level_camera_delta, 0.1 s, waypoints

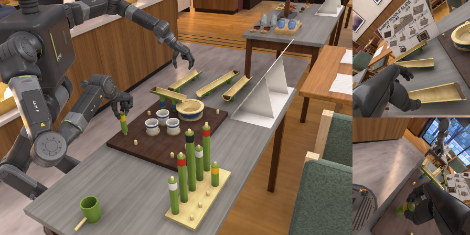R -275 678 1102, -2 100 0, 42 0 91, 19, tips 15 27 125, 23 60 126, 6 61 125, -10 43 56, -22 42 51. L -7 663 1533, 0 100 0, -97 0 23, 60, tips 15 -9 125, 23 -84 125, 7 -85 126, -10 -40 66, -21 -39 59. Base. Camera 801, -3 54 84, 100 6 0

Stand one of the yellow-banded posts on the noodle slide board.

R500506500500500500485t499511498i500497499m500492497r500500500l501499501 L500500501500500500499t500500500i500500500m500500500r500500499l500500500 B500500500
